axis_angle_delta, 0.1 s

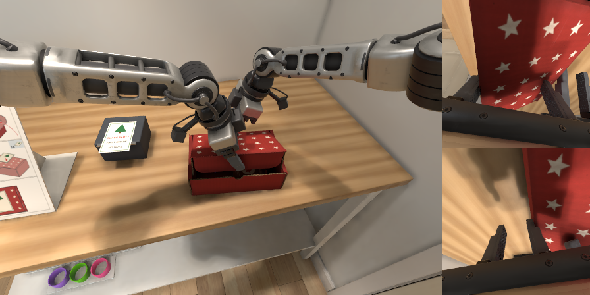R 570 -77 70, 7 37 -92, -100 0 -7, 35. L 454 -73 101, 11 -38 -92, 99 1 12, 86. Base. Head -5 48. Camera 118 -7 485, 67 -6 -74, -9 -100 0

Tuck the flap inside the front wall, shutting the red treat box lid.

right position: 0.0 0.0 0.0; rotation: 0.19 0.98 0.07 0.1; gripper: 3.5
left position: -0.4 0.0 -0.6; rotation: 0.09 0.97 -0.24 2.1; gripper: 8.5
base: 0.0 0.0 0.0
